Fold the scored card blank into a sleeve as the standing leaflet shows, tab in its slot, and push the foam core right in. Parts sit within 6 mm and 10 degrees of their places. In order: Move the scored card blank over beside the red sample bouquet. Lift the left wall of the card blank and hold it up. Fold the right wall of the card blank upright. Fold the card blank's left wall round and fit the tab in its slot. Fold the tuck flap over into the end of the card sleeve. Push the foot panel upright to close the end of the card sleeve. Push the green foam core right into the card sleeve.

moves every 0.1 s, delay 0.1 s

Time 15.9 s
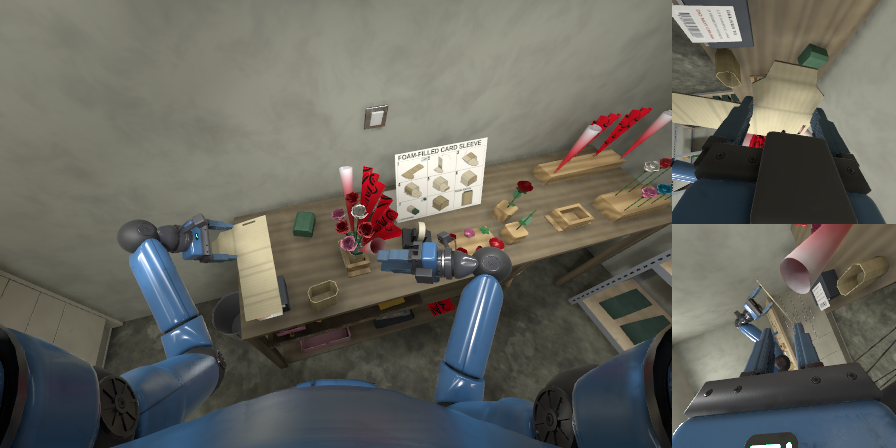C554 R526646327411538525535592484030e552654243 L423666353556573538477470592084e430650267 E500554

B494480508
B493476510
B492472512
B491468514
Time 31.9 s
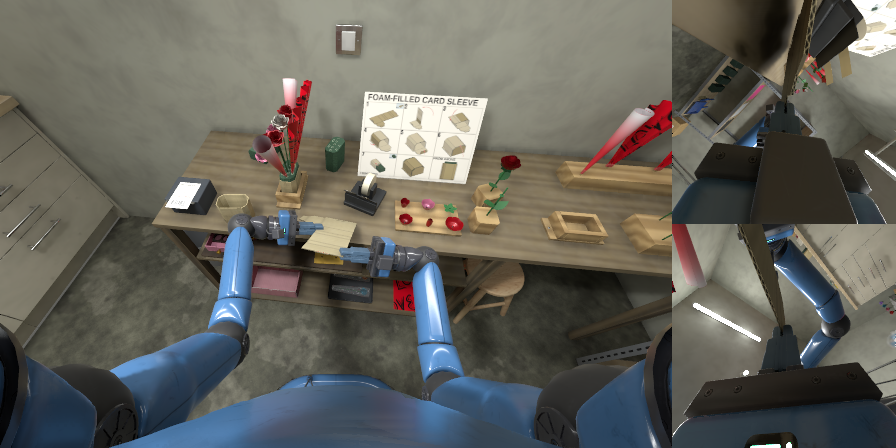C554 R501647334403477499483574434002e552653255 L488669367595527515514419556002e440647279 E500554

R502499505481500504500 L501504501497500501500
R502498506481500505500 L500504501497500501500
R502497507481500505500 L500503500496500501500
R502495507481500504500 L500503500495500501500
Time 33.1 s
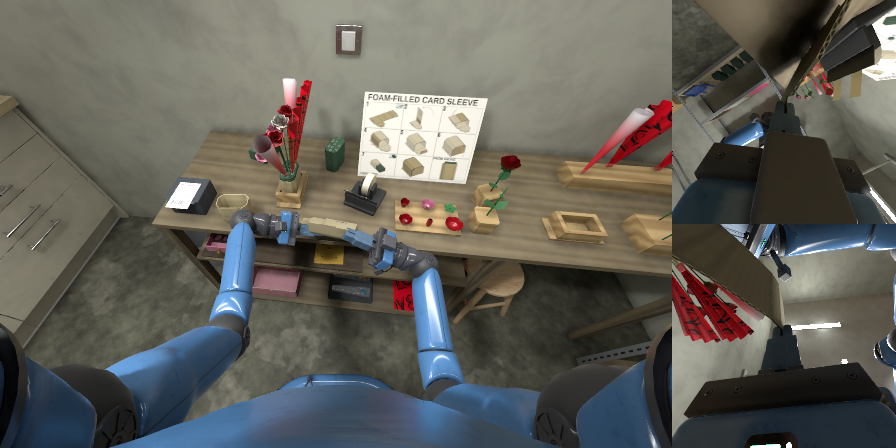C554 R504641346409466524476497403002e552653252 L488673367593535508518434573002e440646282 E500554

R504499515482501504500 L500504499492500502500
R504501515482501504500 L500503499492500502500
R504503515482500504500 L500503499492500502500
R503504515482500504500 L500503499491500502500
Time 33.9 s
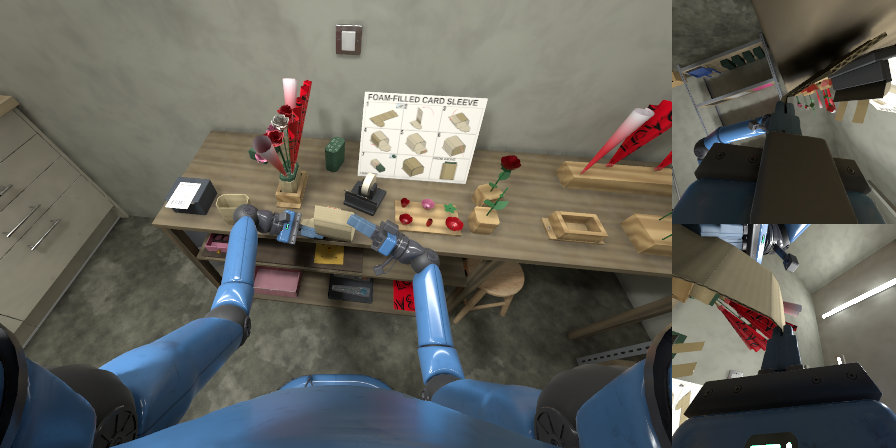C554 R508643358414471542480443420002e552653254 L488677366591542499522455587002e441644287 E500554

R502510512482500503500 L501503500491500501500
R502511512482500503500 L500503500492500501500
R503511513482500503500 L500502500492500501500
R503511513482500503500 L501502500492500501500
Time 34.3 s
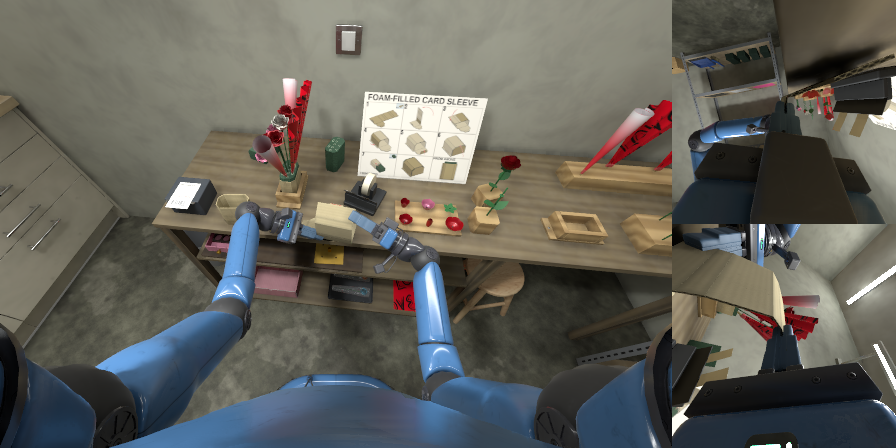C554 R509646365416479550486420441002e552653256 L488679366589545493523468592002e441641291 E500554

R503512513482500503500 L501502500492500501500
R503514514482500503500 L501503500492501501500
R503515515482500503500 L501503500492501501500
R503515516482500503500 L500502501493500501500
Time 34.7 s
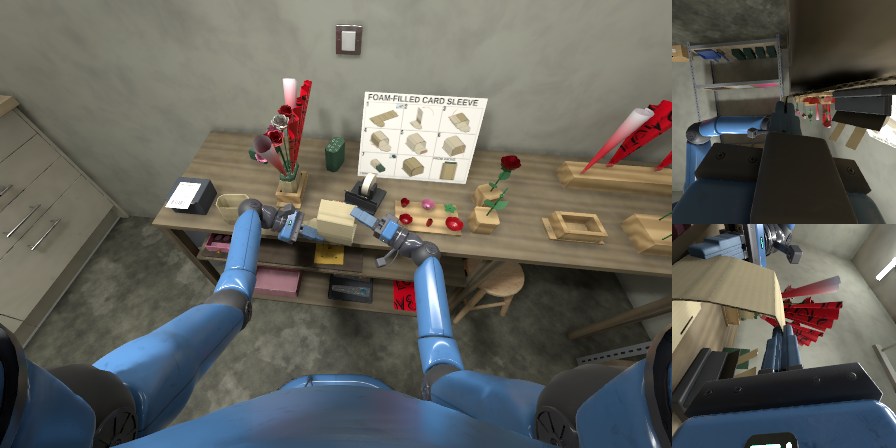C554 R511650370417486554491408462002e553653259 L488681366588546488524479595002e441640294 E500554

R503516515482500503500 L500502501494500501500
R503518514482500503500 L501501501494500501500
R502519513482499503500 L501501500494500500500
R502518511482499503500 L501501501495500500500
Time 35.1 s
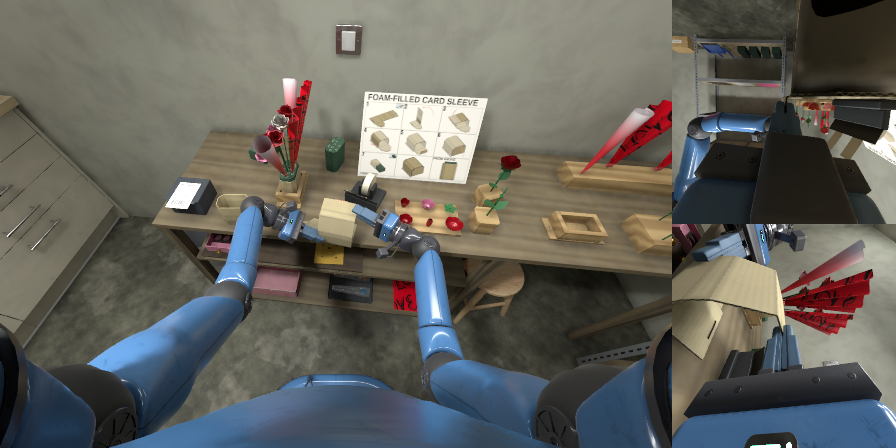C554 R513657377418495556498401489002e553652264 L488682366587547483525489596002e441637298 E500554

R501518509482500503500 L501500501495500500500
R501517507483499503500 L500500501495500500500
R500516505483499503500 L501500501496499500500
R500514503482499504500 L500499501497499500500
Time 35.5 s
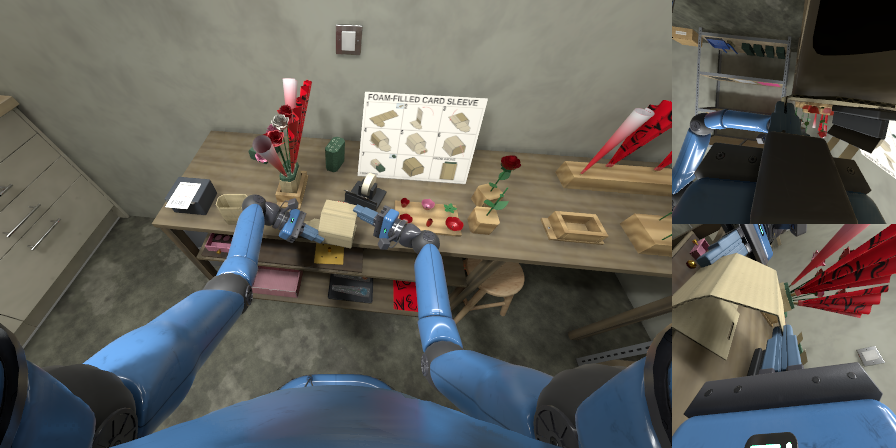C554 R514663382418505557505401516002e554650269 L488683366586547480525496597002e441635301 E500554

R499511501482499504500 L500499501498500500500
R499509500482499503500 L500500501498500500500
R499507499482498503500
R499506498483499504500 L501499501499499500500
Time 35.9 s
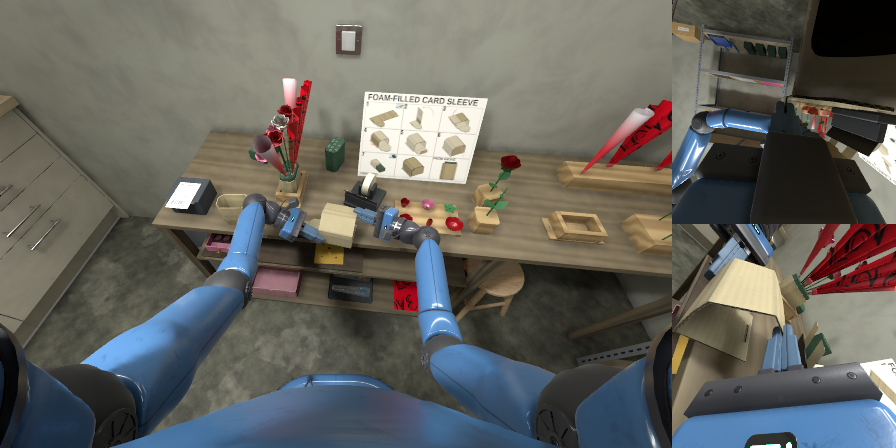C554 R514667383417515554511410542002e554649272 L488683367586547478525500597002e441633303 E500554

R499505498483499504500
R499504499482499504500
R499503501482499504500 L500500500
R500503502483500504500
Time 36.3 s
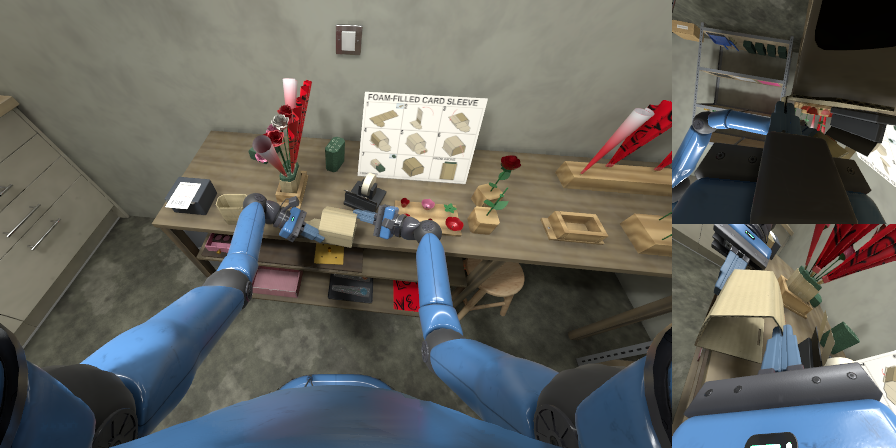C554 R514669383415523548516426565002e555648275 L488683367586547478524500597002e441633303 E500554

R501503503482500505500
R501503505482500505500
R502505505482500504500
R502506505482501504500
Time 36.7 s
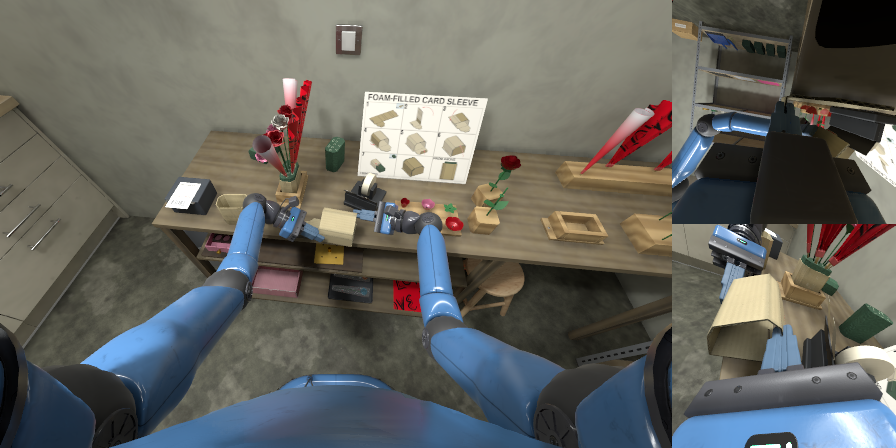C554 R514672384413529540520447583002e556646281 L488682367586546479524500597002e441633303 E500554

R502507504482501505500
R502509503483501505500
R501509502483501504500
R501509499482501504500
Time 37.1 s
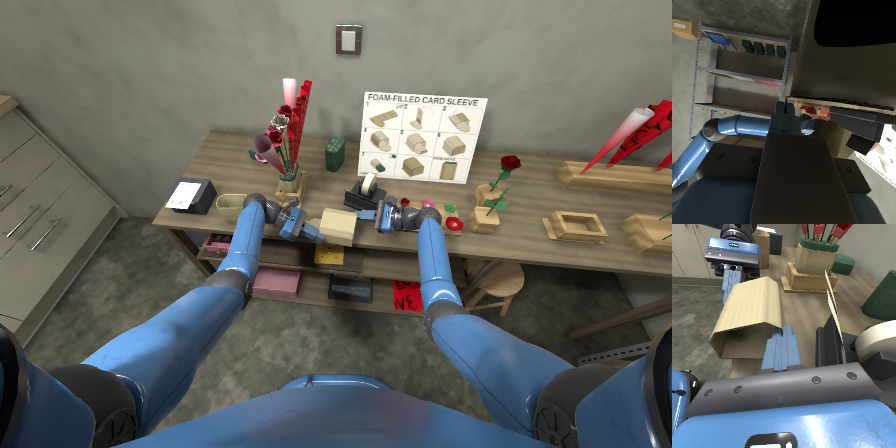C554 R514676385411533531523473593002e557643288 L488683367586547479523500597002e441633302 E500554

R500510496482501505500
R499509493483501504500
R500505495490501503500
hold
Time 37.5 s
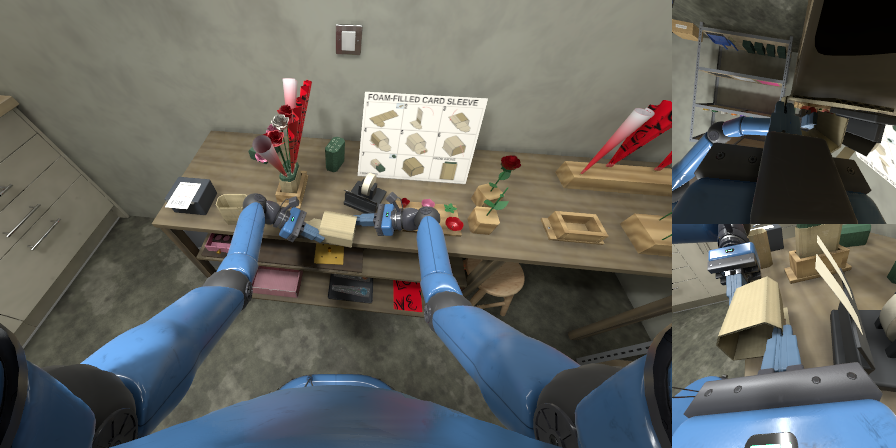C554 R513680383409535523524499597002e557640292 L488683367586547479524500597002e441633302 E500554

hold
R500499500500500500500
hold
R500500500
R500503501499500500500
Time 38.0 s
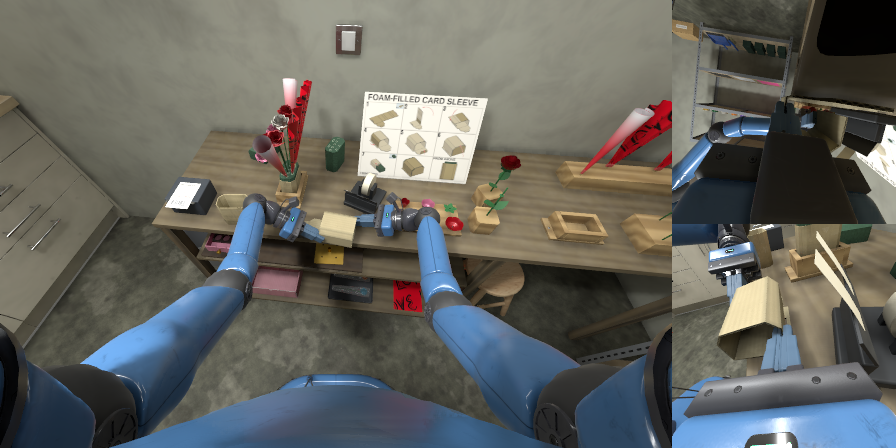C554 R514680383409535523524499597002e557640292 L488683367586547479524500597002e441633302 E500554

R500506501
R500506501
R500506500
R500504500
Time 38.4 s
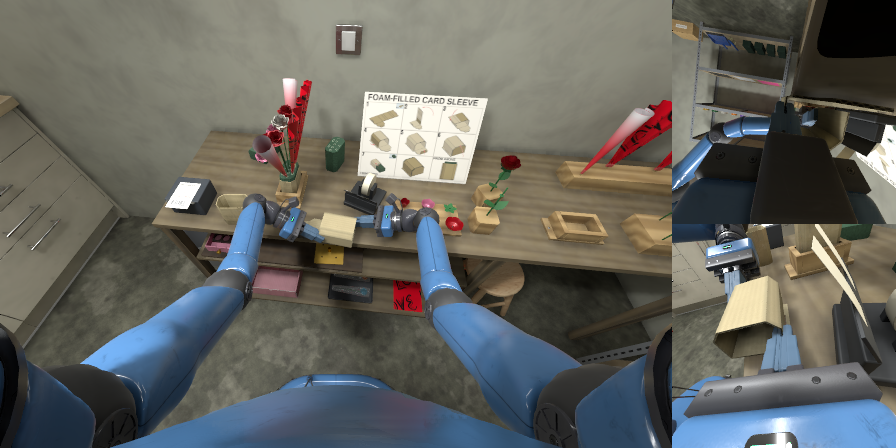C554 R514682383409535523524500597002e558639293 L488683367586547479524500597002e441633302 E500554

R500502501
R501501502
R501501503
hold
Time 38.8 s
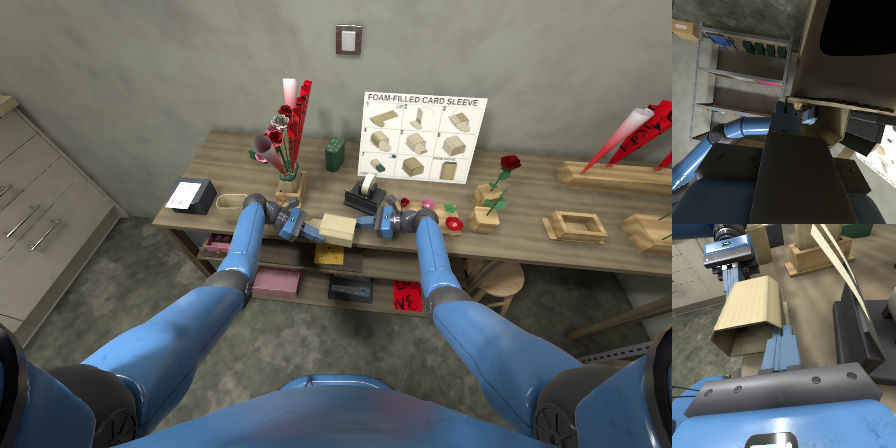C554 R514683383409534522524500597002e558638295 L488683367586547479524500597002e441633303 E500554

hold
hold
L500500500500500500500
hold
hold
hold
L500500500
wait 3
R501500500 L500500500500500500510
R500499499 L500500500500500500514
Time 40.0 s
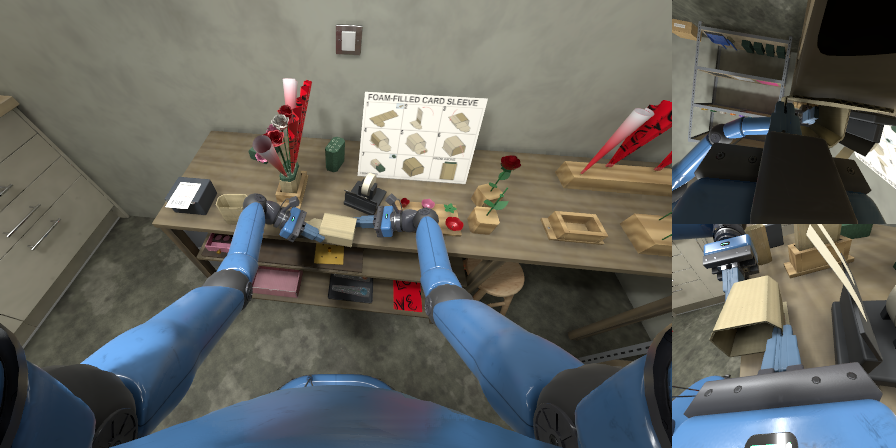C554 R514683384409534522524500597002e558638295 L488683367586547479523501597002e441633303 E500554

R500499499
hold
hold
L499499500
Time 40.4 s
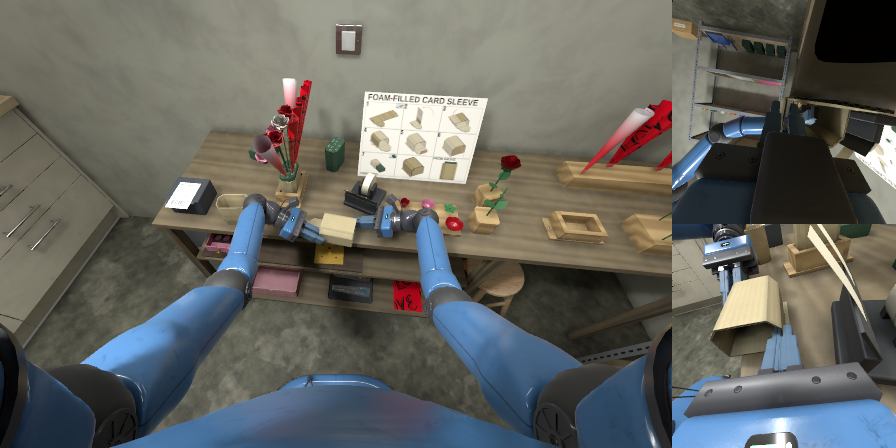C554 R514683383409535523524500597002e558639294 L488683367586547479523501597016e441633302 E500554

L491494501501501500500
L482490503502502500500
R500499500 L480491506508502499500
R500498500500500501500 L481494507515501498500
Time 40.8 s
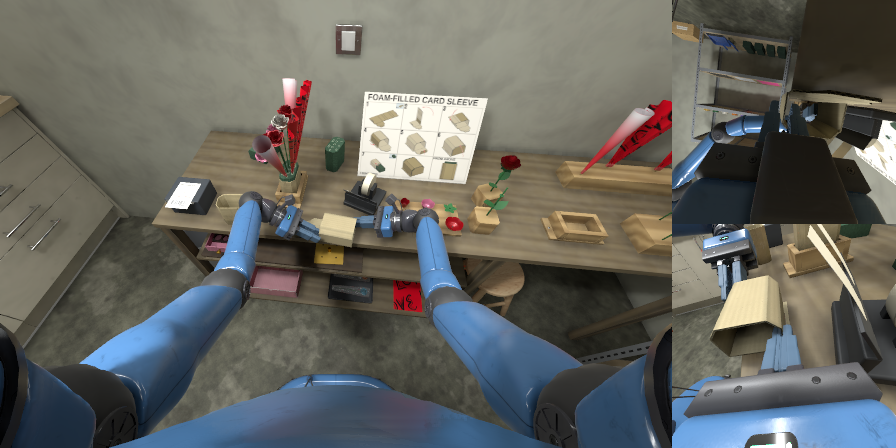C554 R514683383409535523524500597002e558639294 L484681368586547479525499597016e439633303 E500554

R501497499500500502500 L483494507518501499500
R501496499501500502500 L486492507519502500500
R501494499501500503500 L488491506519503501500
R501494500501500504500 L489490506519503501500
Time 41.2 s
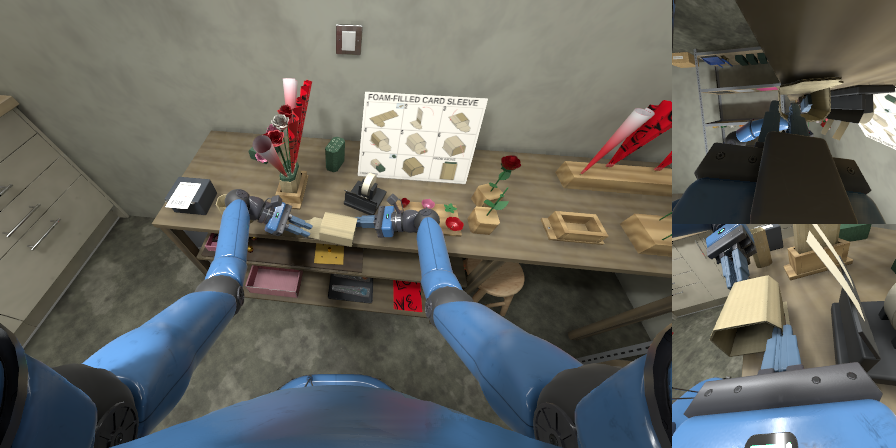C554 R514682383408533523524500597002e558639294 L477678371586550489527474593016e437636299 E500554

R500494500501500504500 L489489506518502501500
R500493500501500504500 L490489506518502501500
R501493499501500504500 L492489506518503501500
R501494499501500504500 L493488506518504501500
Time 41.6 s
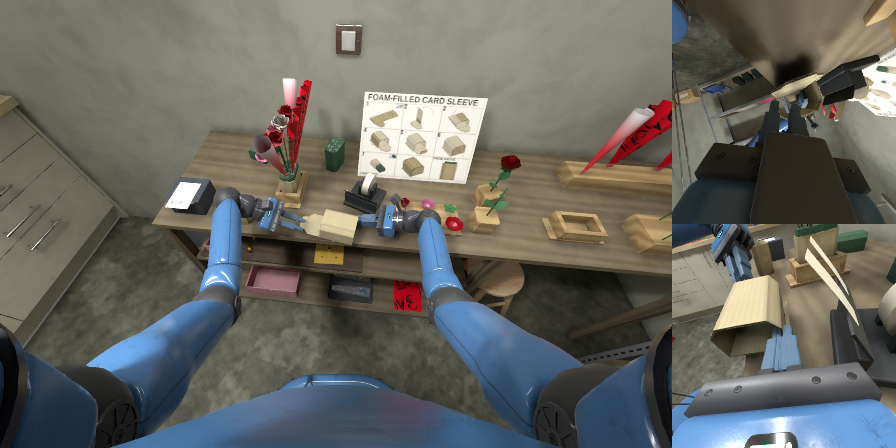C554 R514679383407527523524500597002e559639294 L472673374585553501531449581016e435639295 E500554

R500494500501500504500 L494489505518504501500
R500494500501500504500 L495491505519504501504
R501495500500500503500 L495493505519504500500
R501496500500500503500 L495494505518504500509
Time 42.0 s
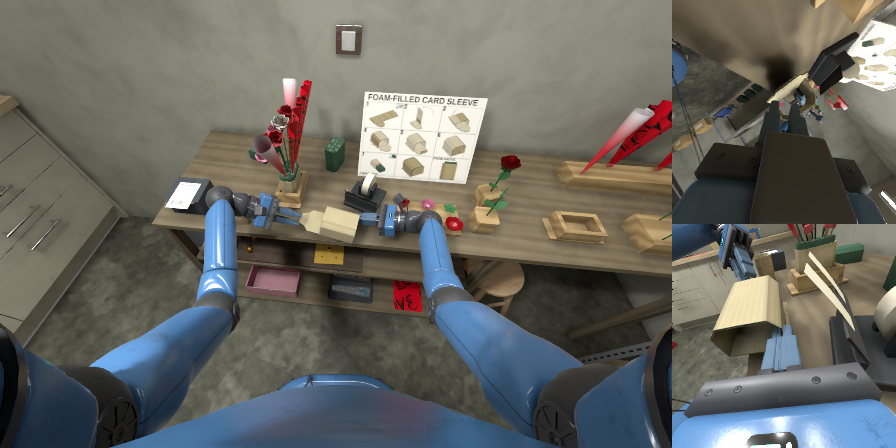C554 R514677383405520524524500597002e559638294 L469668377585552512537427558016e434641291 E500554

R500497500 L496497504518504499500
L496500505518505498505
L496503505518505498500
L497504505518504497504
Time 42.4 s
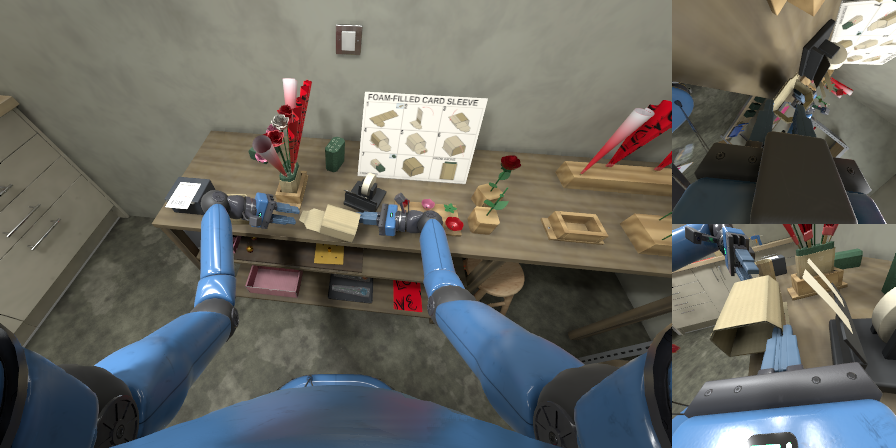C554 R515676383405518524524501597002e559638295 L467667379586547519538415536030e434642290 E500554

L498504504518505497500
L497505504518505498500
L497505505518504498500
L498505505517504497500
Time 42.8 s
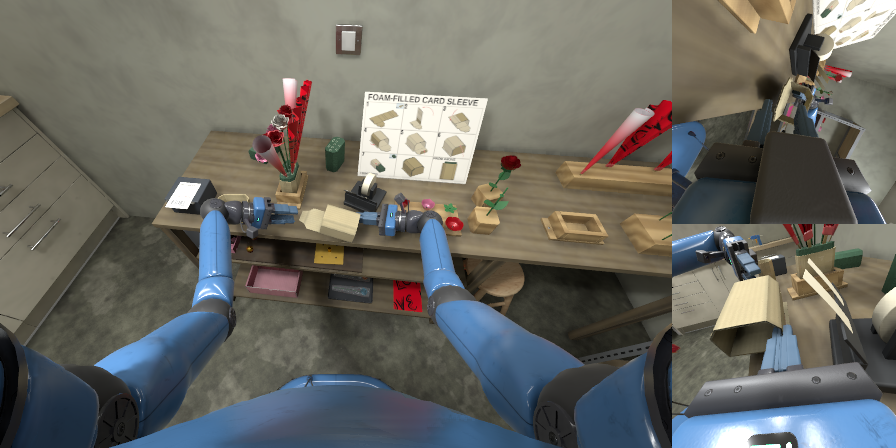C554 R515676383405518524524501597002e559638294 L466669381590537524536407508034e433641289 E500554

L500503502510503498500
L500501500503501500500
hold
hold
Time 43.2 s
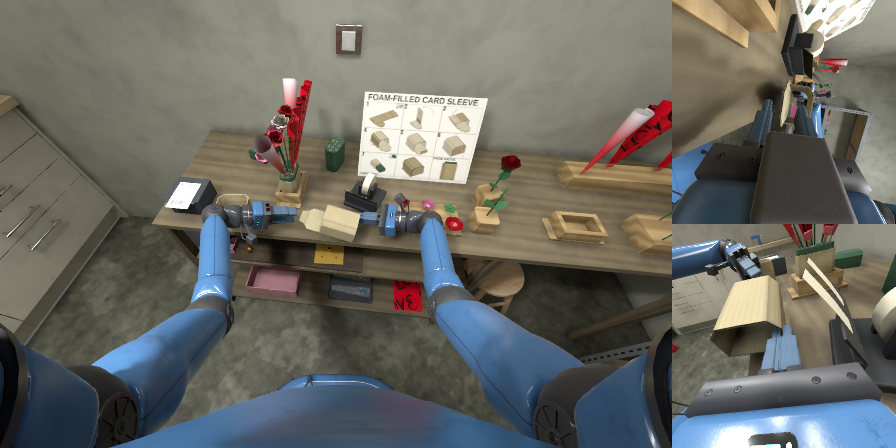C554 R515676383405518524524501597002e559638294 L465671382592530526534406491034e432641290 E500554

L507502500499500500500
L513503501
L514504501498500501500
L513503500
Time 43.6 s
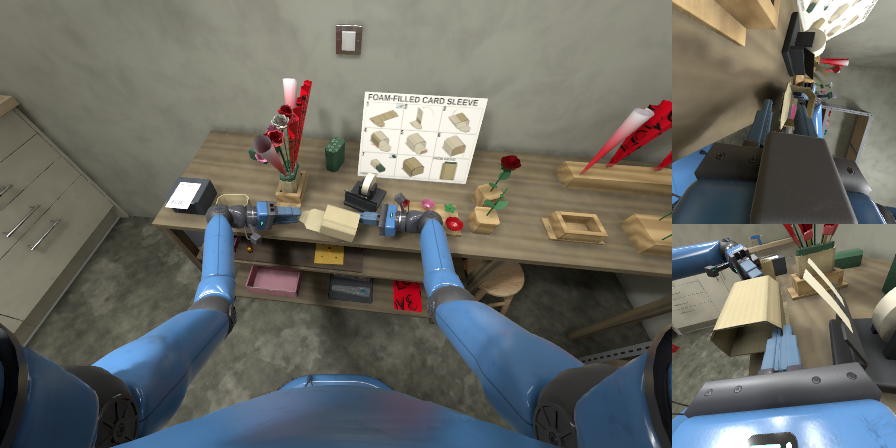C554 R515676383405519524524501597002e559638294 L469672382592531525534406492034e433641291 E500554

L509502500
L505501500
hold
hold
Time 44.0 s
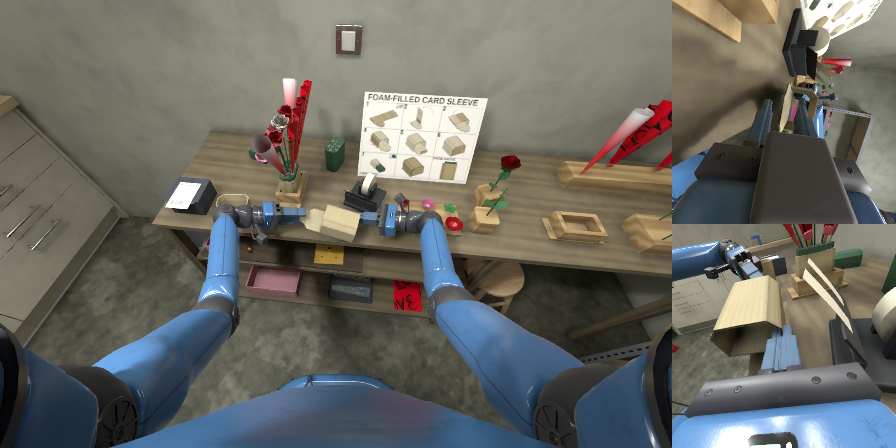C554 R515676383405518524524501597002e559638295 L473673383591532525534406494034e434641291 E500554

L500500499500500500466
hold
hold
hold
hold
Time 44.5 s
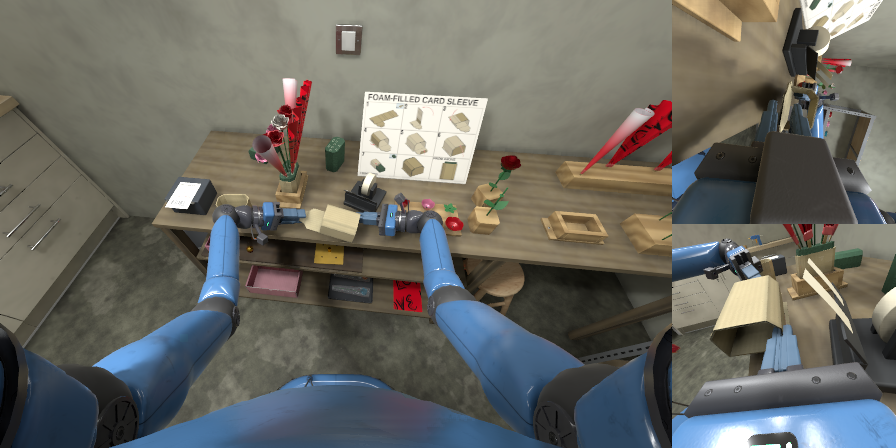C554 R515676383405518524524501597002e559638295 L473673382591532525534406494014e435641290 E500554

hold
L500499500500500501500
R500500499 L502494500502500508500
R500501499500500499500 L505489499504500515500
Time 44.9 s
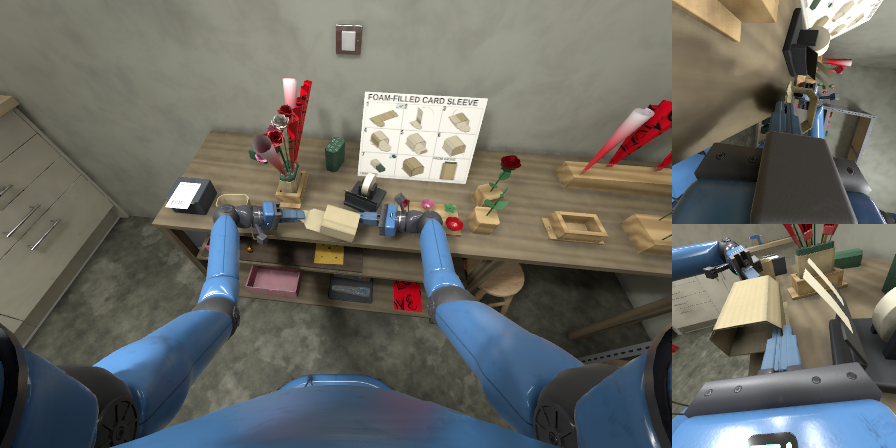C554 R515676383405519524525501597002e559638294 L473672382590536525539408493002e435642289 E500554

R500503499500500498500 L507490498504500517500
R499506499499500496500 L508494498505500517500
R498508500499500494500 L508499498505500517500
R498509500499500494500 L507504498505500517500
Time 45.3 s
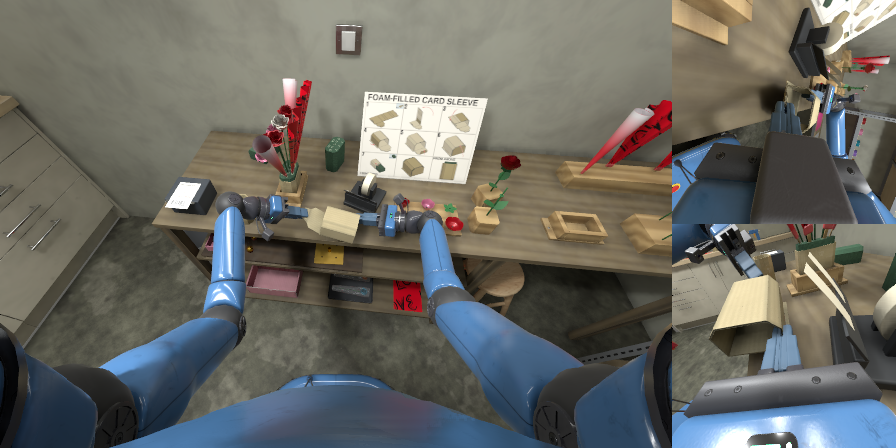C554 R515677383405522524525500597002e559639294 L475669382579555528560421487002e438644287 E500554

R498509500499500494500 L505509499505500517500
R498509500498500494500 L502512499505500517500
R498508499498500494500 L500513499505500517500
R498506500499500496500 L498513500506500518500
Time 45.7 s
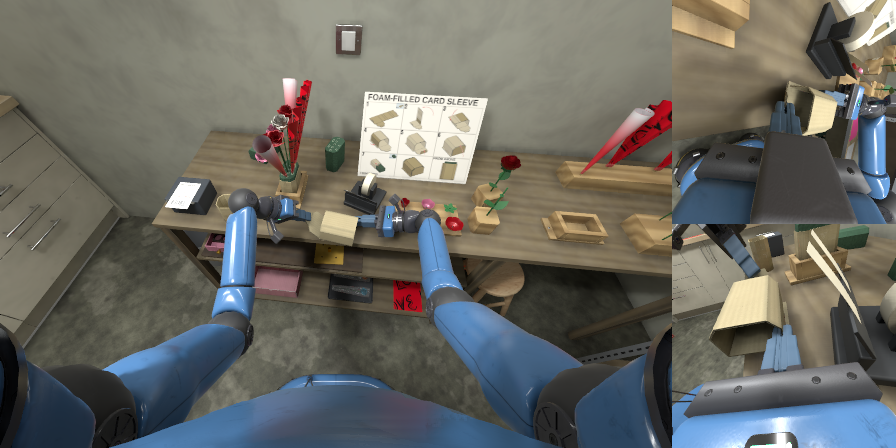C554 R514681383408531523524500597002e558639294 L476674381562571532578440482002e442645284 E500554

R499504500499500497500 L496512501505500518500
R499502500 L496511501504500517500
L497510501504500518500
L498508500505500518500
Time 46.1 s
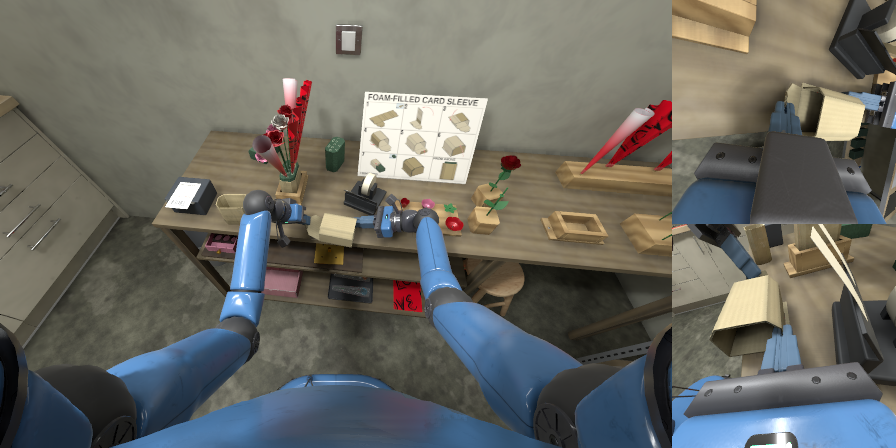C554 R514683383409535523524500597002e558639294 L475679381541583538591465478002e446646281 E500554

L499507500505500517500
L499507500504500517500
L500506500504500518500
L500504500503500516500
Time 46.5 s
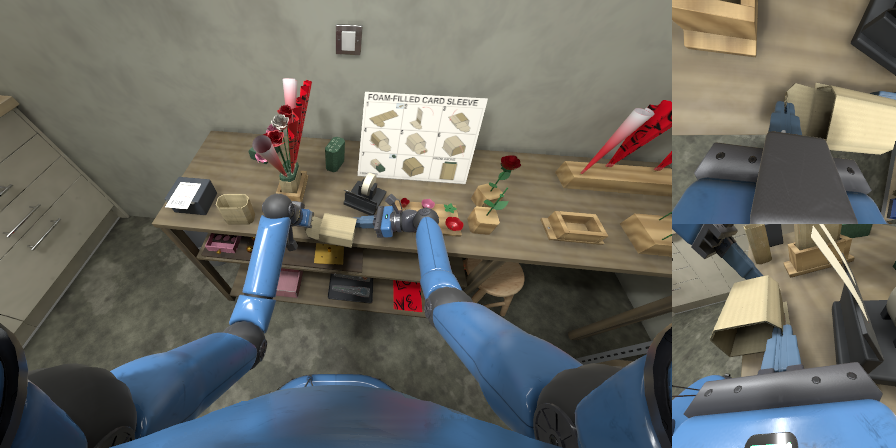C554 R514683383409535523524500597002e558639294 L474682382517588544597493477002e449647279 E500554

L500502500500500502500
L499501500497500488515
L498501500496500483500
L499500500496500483500
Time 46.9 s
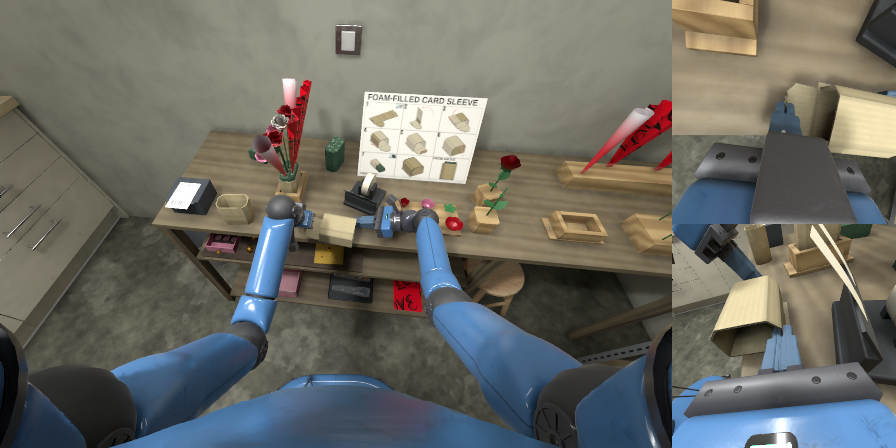C554 R514683383409535523524500597002e557639294 L474682382520588543597490476002e450647279 E500554

L499500500496500483500
L500499500496500483500
L498496502496500483500
L496494504496500483500
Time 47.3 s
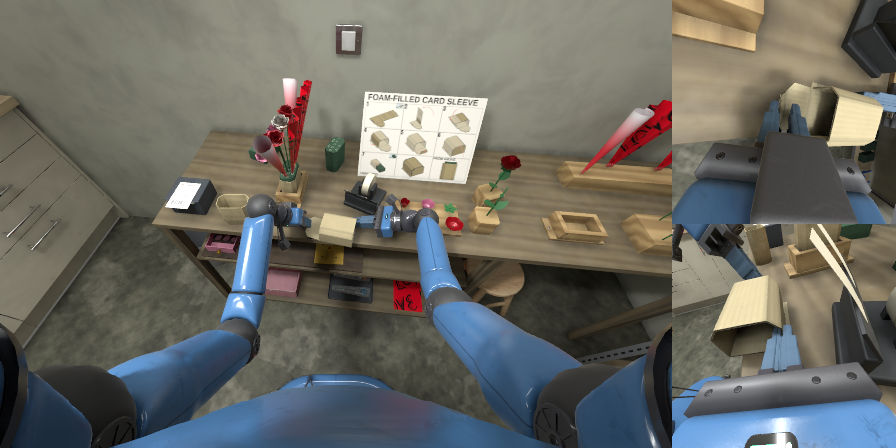C554 R514683383409534523524500597002e558639294 L474682382543582538590463478017e446647280 E500554

R500500499 L495491506496500482500
L494490507496500482500
L493492507496500483500
L492497506496500484500
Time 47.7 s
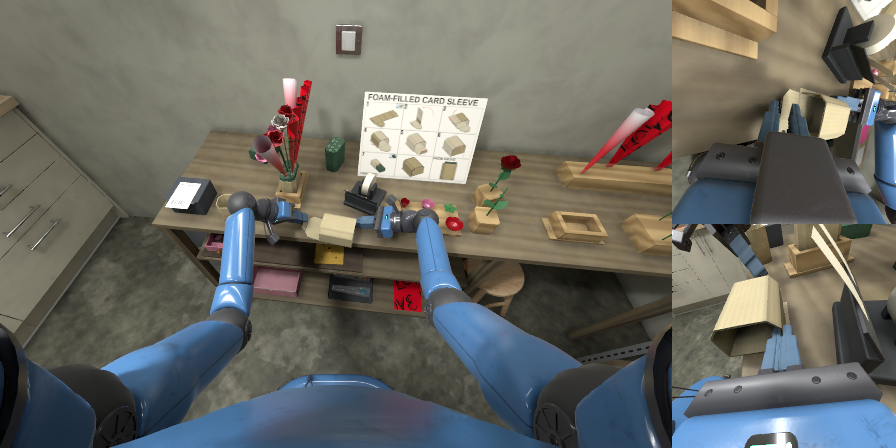C554 R514683383409535523524500597002e558639294 L471679385564570533577439481017e441644285 E500554

L490503505496500484500
L490509503497500485500
L494507501498499491500
hold
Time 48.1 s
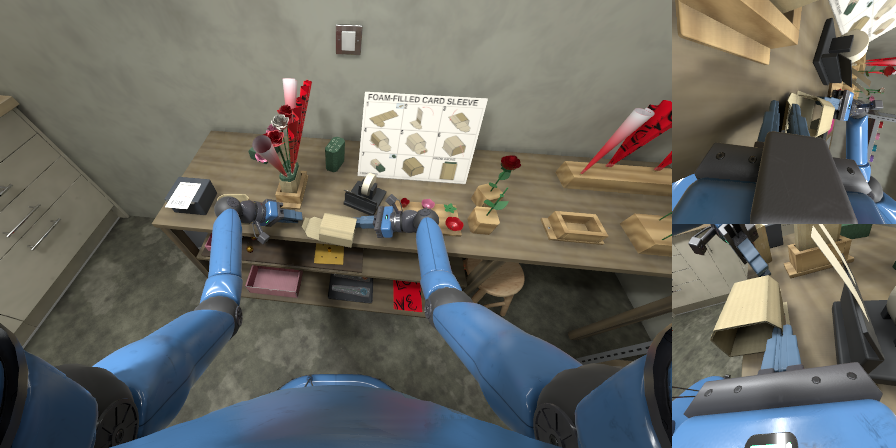C554 R514683383409535523524500597002e558639294 L467681386578555529561422485017e436641291 E500554

L500499499500500500500
hold
L500501500
L503504500
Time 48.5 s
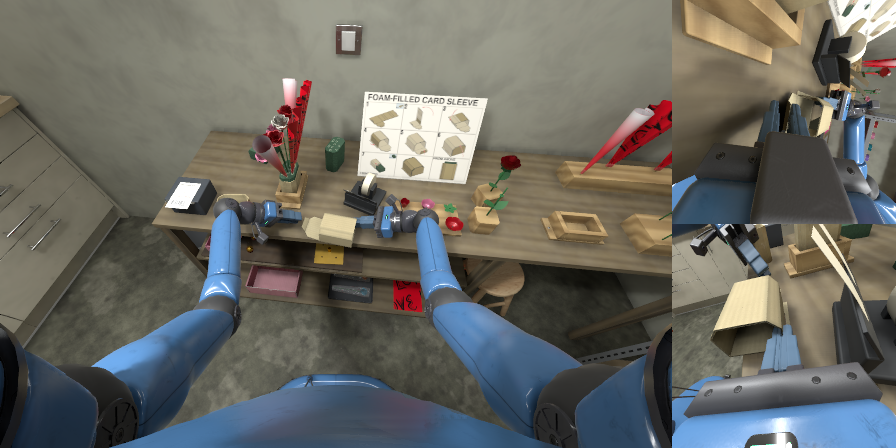C554 R514683383409534523524500597002e558639294 L467681386578555529560421486017e435641291 E500554

L506507499500501499500
L508504498500501497500
L509498498499500496500
L512497497499500496500
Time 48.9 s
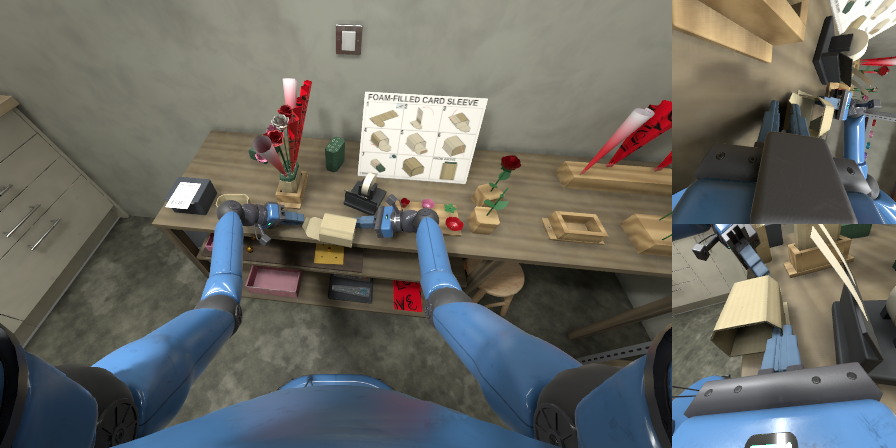C554 R514683383409535523524500597002e558639294 L470682386581552528557419486017e436641291 E500554

L512498496499500496500
L511498497499500496500
L511496497499500496500
L512494497499500495500
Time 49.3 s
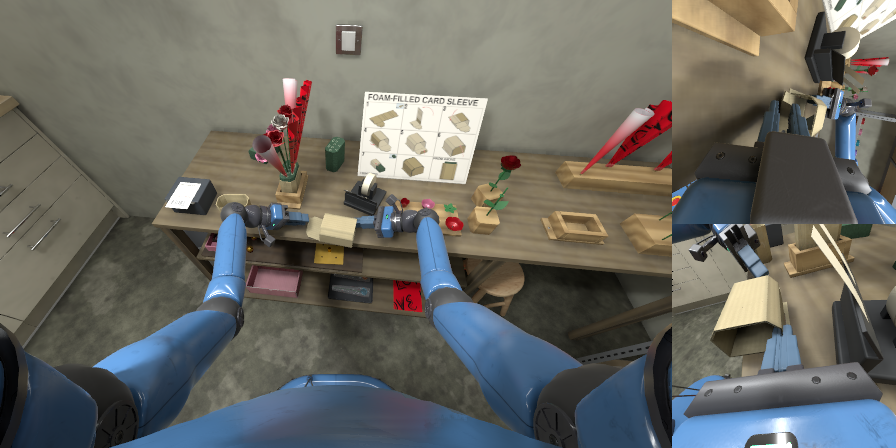C554 R514683383409535523524500597002e558639294 L474681385583548528553416487017e437641290 E500554

L513492497499500495500
L514493496499500497500
L513494496499500498500
L513496497499501498500
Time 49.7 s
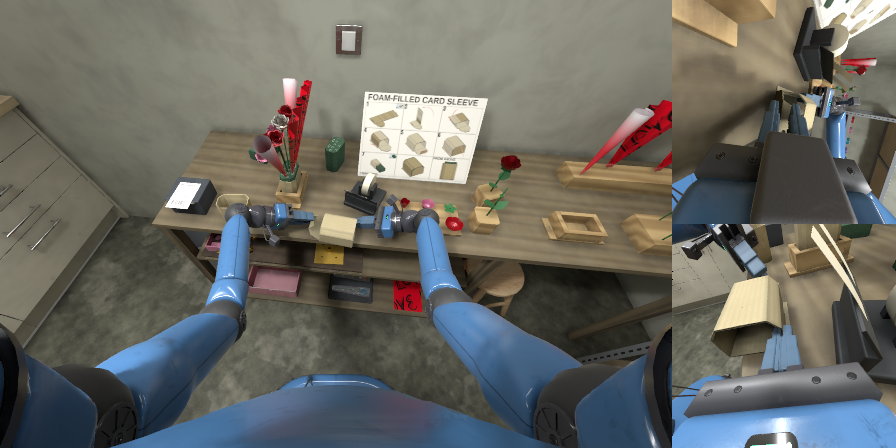C554 R514683383409535523524500597002e558639294 L479678384586543528548413488017e438642289 E500554

L512498497499501498500
L510498497
L509499497500500499500
L508500498
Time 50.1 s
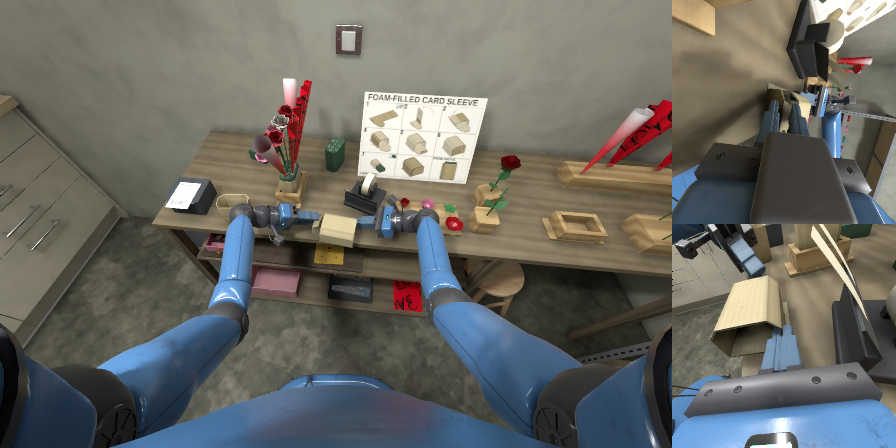C554 R514683383409535523524500597002e558639294 L483676383587541527546412489018e439643288 E500554

L508499498
L506495498
L503491499
L502490499
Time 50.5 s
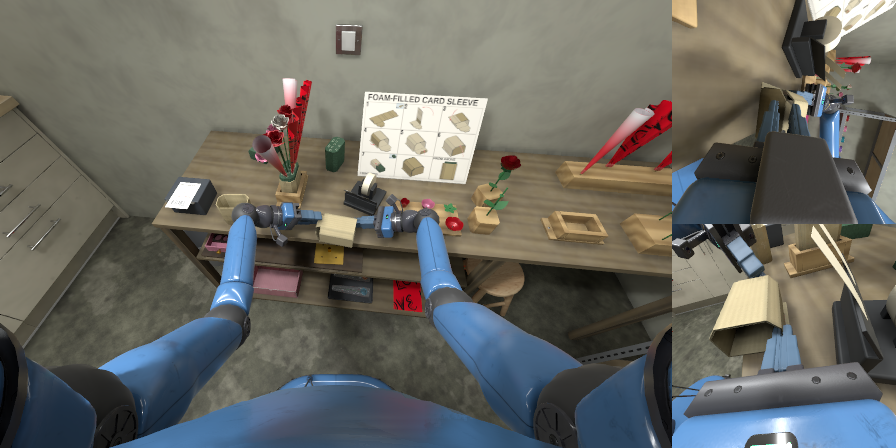C554 R514683383409534523524500597002e558639294 L485674382587541527545412489017e440644287 E500554

L504493499
L507497498
L508499498
L509500498
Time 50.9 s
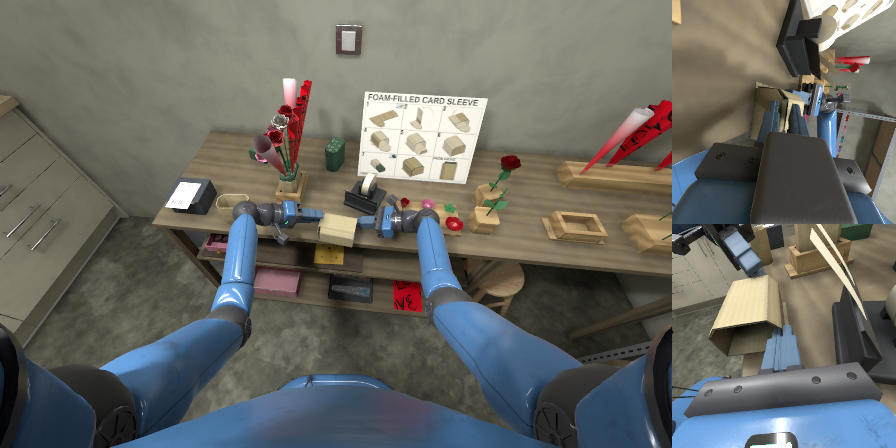C554 R514683383409534522524500597002e558639294 L487672382587541527545412489017e441644286 E500554

L509500498
hold
L502501499
R497500501 L493501502
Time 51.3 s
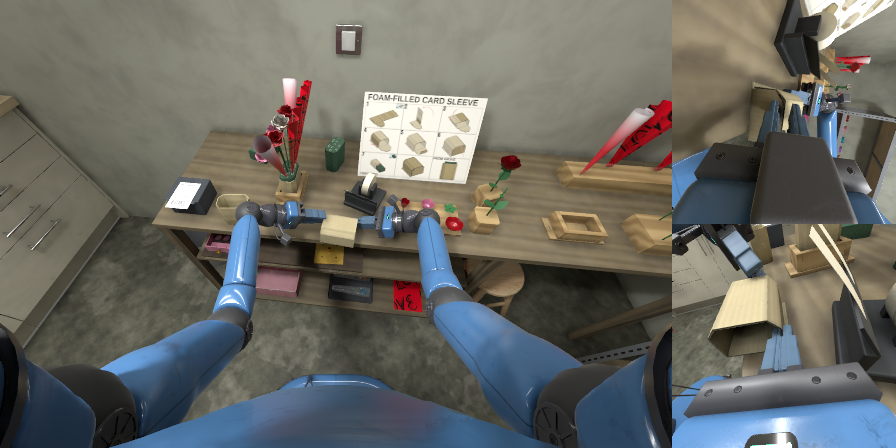C554 R514683383409534522523500597002e558639294 L488672381587541527546412489017e442644286 E500554

L485501504
L487500503
hold
hold
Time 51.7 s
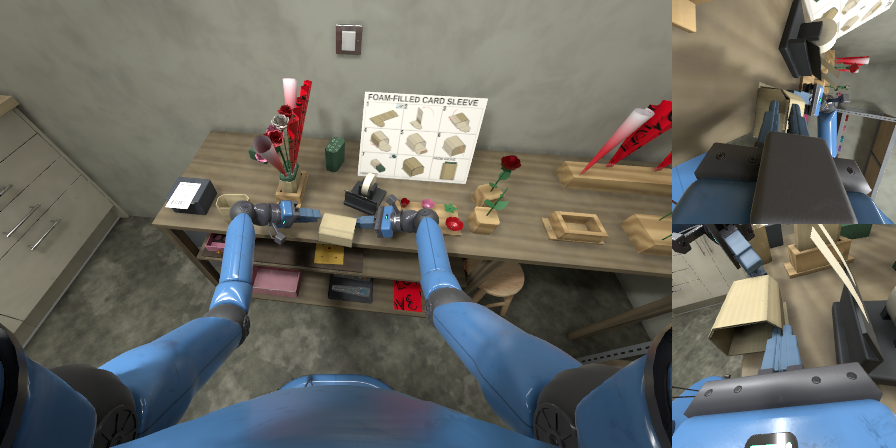C554 R514683383409535523524500597002e558639294 L484673382587541527545411489017e440643287 E500554

hold
R500500500500500500516 L487494502500501501483
R500500500 L474488503
L471483501499500502500
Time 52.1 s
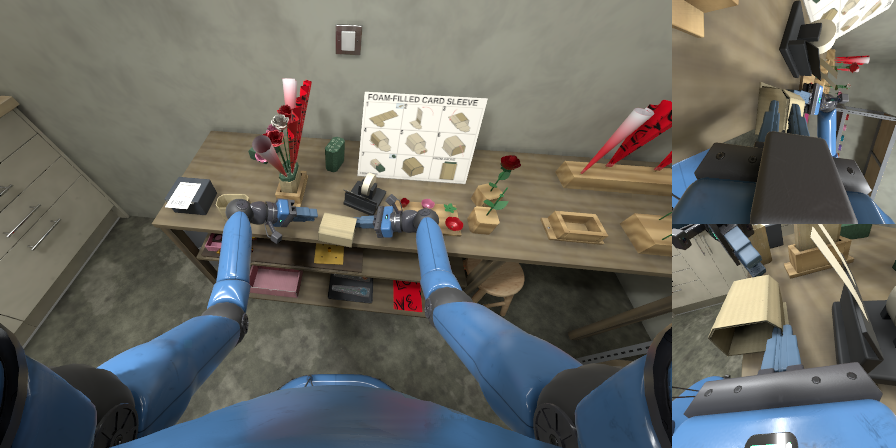C554 R513683383409534523524500597002e557639294 L480671383587542526546412488017e439643288 E500554

L474480498498499503500
L476477497498499503500
R503498498 L478475497498499502500
R517491494 L478475501500500500500
